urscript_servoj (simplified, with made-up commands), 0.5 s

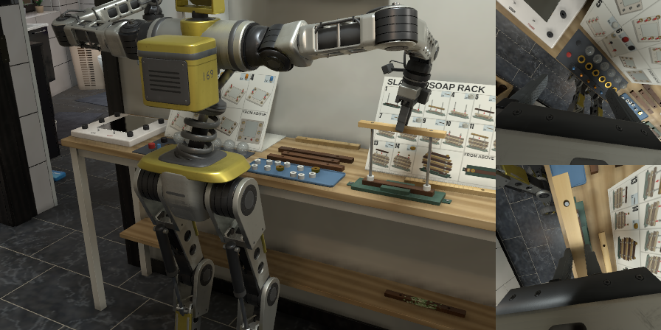R joints 40 107 -57 109 -70 70 -89, 286 -465 200, 0 21 -98, 100 -1 0, 23. L joints 109 88 -90 120 -80 106 -117, 320 380 315, 0 0 -100, 48 -88 0, 110. Torso joints 460. Base. Camera -1189 -851 670, 80 47 -36, 50 -87 -4
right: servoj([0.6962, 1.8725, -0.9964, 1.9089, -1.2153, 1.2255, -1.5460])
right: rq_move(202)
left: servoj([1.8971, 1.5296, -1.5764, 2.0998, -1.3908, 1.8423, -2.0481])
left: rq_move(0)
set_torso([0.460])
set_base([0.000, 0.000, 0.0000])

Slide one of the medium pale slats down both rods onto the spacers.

right: servoj([0.5808, 1.7205, -1.1435, 1.8175, -1.3248, 0.9842, -1.5669])
right: rq_move(227)
left: servoj([1.8969, 1.5301, -1.5765, 2.0993, -1.3910, 1.8421, -2.0491])
